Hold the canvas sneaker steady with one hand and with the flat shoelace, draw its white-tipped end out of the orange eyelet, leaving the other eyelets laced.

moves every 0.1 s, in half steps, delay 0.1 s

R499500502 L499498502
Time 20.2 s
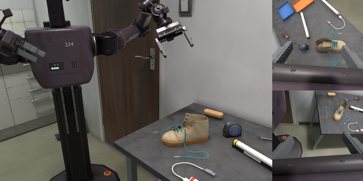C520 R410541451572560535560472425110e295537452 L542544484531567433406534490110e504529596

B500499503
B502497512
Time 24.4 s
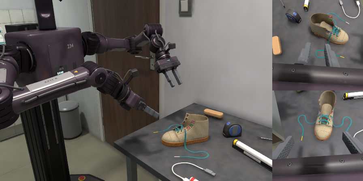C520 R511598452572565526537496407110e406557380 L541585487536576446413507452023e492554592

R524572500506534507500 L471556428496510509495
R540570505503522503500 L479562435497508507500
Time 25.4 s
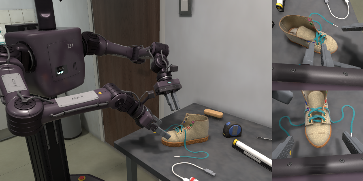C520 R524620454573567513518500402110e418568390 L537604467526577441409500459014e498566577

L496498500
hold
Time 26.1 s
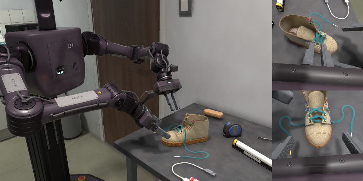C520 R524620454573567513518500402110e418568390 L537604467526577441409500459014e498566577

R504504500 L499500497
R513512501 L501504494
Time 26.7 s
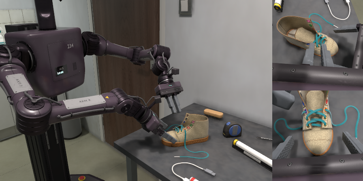C520 R532627455573567514518501402110e422570394 L539607464526577441409500459014e498567575

R529526504 L502512486
R517516501 L500506491
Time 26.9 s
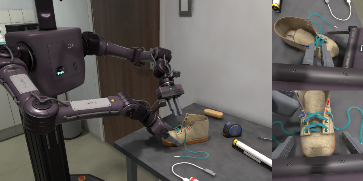C520 R536631456573567513518501402106e425571398 L539609462526577441409500459014e499568573

hold
R499500502
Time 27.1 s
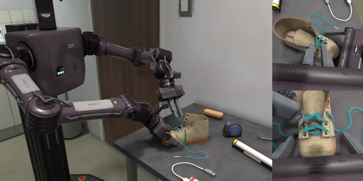C520 R538632456573567513517501402106e426572399 L540610461526577441409500459014e499569572

R498498499
hold
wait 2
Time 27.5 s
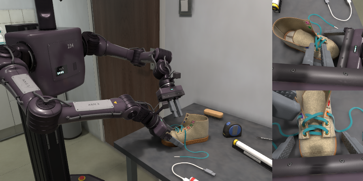C520 R538632456573567513517501402106e427572400 L540610461526577441409500459014e499569572

hold
hold
L496496500
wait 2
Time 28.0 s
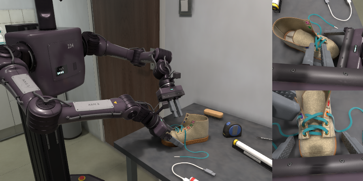C520 R538632456573567513517501402106e427572400 L539610461526577441409500459014e499569572

hold
R498498499500500500460
R498498499500500500460
R497498501500500500460
hold
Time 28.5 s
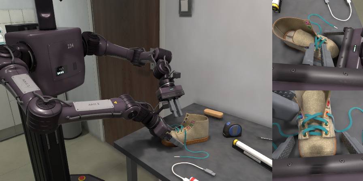C520 R538632456573567513517500402106e427572400 L539609461526577441409500459014e499569572

R496498498500500500460
R496498498500500500460
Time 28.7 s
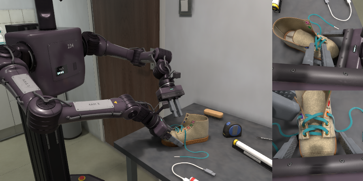C520 R538632456573567513517500402086e427572400 L539609461526577441409500459014e499569572

R496498498500500500490
R498498499500500500490
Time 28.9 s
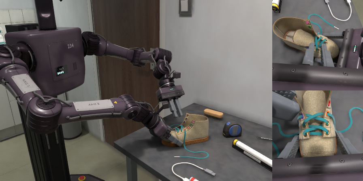C520 R538632456573567513518501402080e427572400 L539609461526577441409500459014e499569572

R498498499500500500490
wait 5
L501504494500498500500
L505510485500494500500
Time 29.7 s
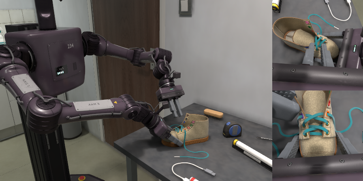C520 R538632456573567513518501402080e427572400 L539609461526577441409500459014e499569572

L513518471501488498500
L518524464501482498500
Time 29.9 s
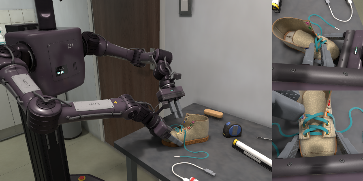C520 R538632456573567513518500402080e427572400 L540611460527577442410500457014e499569570

L514526473500486500500
L507520485
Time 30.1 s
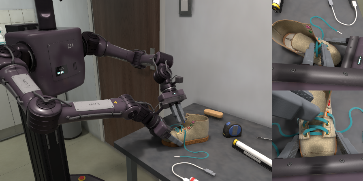C520 R538632456573567513518501402080e427572400 L542614456531577444413500451014e500571566

L502514496
L499508497
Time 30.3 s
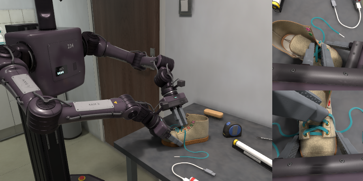C520 R538632456573567513518500402080e427572400 L544616454532577445414500449014e500572564

hold
hold
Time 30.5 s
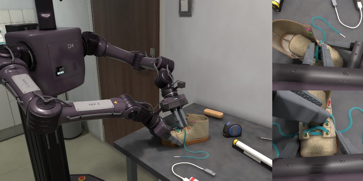C520 R538632456573567513518500402080e427572400 L544618454533577445414500449014e500573564

L496498498500500500486
hold
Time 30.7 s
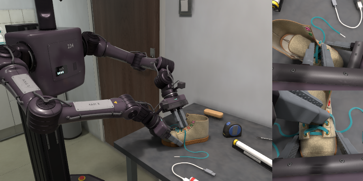C520 R538632456573567513518500402080e427572400 L544618454533577445414500449014e500573564

L497498501
hold
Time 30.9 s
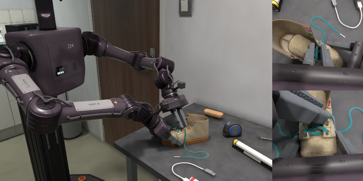C520 R538632456573567513517500402080e427572400 L544618453533577445414500449005e500573564

hold
hold
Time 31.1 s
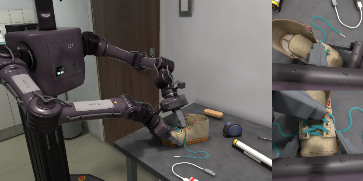C520 R538632456573567513517500402080e427572400 L544618454533577445414500449000e500573564

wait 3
L497492503
L494486508
L492478518
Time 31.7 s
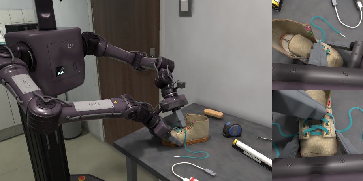C520 R538632456573567513517500402080e427572400 L544617454532577445414500449000e500573564

L490470531
L488468550
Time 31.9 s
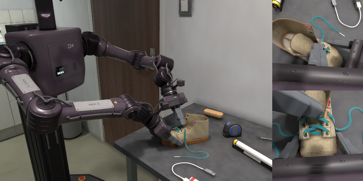C520 R538632456573567513518500402080e427572400 L543615456533577445414500449000e500572566

L487470567
L486470575
